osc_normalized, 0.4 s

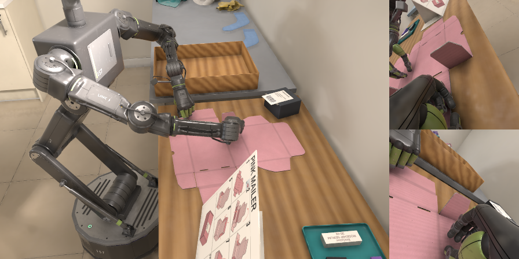R 575 41 801, -2 31 -95, -7 95 31, 13, tips 15 34 123, 21 61 125, 4 62 125, -12 62 122, -28 63 110. L 341 132 776, 0 0 -100, -62 78 0, 1, tips 17 -35 106, 18 -58 107, 6 -44 74, -10 -40 66, -21 -39 60. Base. Camera 745 -954 1639, -24 74 -62, 96 28 -3

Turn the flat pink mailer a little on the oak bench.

[0.016, 0.001, 0.000, -0.005, -0.008, -0.270, 0.56, -0.001, -0.008, 0.000, 0.000, 0.000, 0.000, 0.000, 0.000, 0.000, 0.000, 0.000, 0.000, 0.000, 0.000, 0.000, 0.135, 0.230, -0.003, -0.007, 0.007, -0.265, 0.98, 0.000, 0.000, 0.000, 0.000, 0.000, 0.000, 0.000, 0.000, 0.000, 0.000, 0.000, 0.000, 0.000, 0.000, 0.000, 0.000, 0.000, 0.000]
